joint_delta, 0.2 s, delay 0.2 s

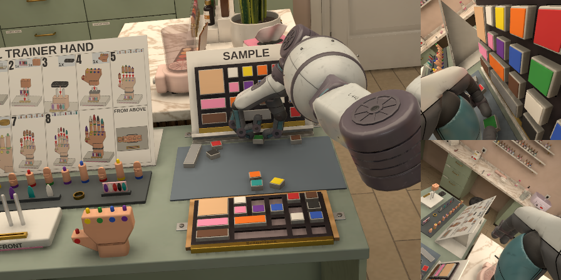R joints 119 54 -54 113 -103 106 -129, 647 -250 466, 0 0 -100, 100 0 0, 119, tips 21 -14 152, 30 130 154, 6 130 155. L joints 92 24 -88 112 32 -84 80, 642 -110 -18, 0 0 -100, -99 16 0, 8, tips 24 -37 133, 26 -76 135, 9 -54 86. Torso joints 471. Camera 718 1156 628, 2 -89 -45, -100 2 -10

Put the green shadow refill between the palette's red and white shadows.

R499500499500500500500500 L528578497545554606375492t500497499i500503499m500500498
